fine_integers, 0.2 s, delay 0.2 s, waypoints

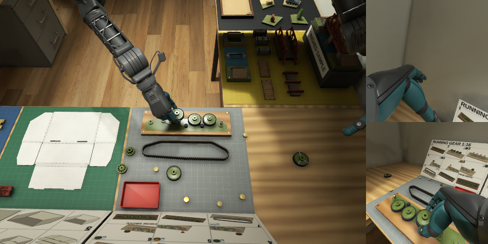R 483 -216 68, -12 43 -89, 97 25 -1, 28, tips 15 16 125, 15 74 125, 7 45 62, -10 43 56. L 751 165 371, 59 -51 -63, -73 -67 -15, 96, tips 15 12 123, 21 -106 124, 4 -106 125, -13 -107 122. Base. Camera 926 -165 748, -52 -3 -86, -2 100 -2
48267,-21632,6781,-16763,-21660,-3876,2832,1529,1627,12458,1515,7409,12542,654,4509,6232,-994,4301,5578,75054,16455,37084,23895,-11533,12190,9600,1503,1197,12309,2110,-10564,12424,398,-10617,12531,-1256,-10692,12154,0,0,0

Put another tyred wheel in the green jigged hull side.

48262,-21432,5781,-16723,-21830,-3828,1303,1623,3473,12156,1716,5616,12147,654,4512,6224,-989,4209,5632,75066,16469,37041,23894,-11533,12190,9600,1501,1195,12310,2110,-10562,12425,398,-10616,12531,-1257,-10691,12154,-8,1,0
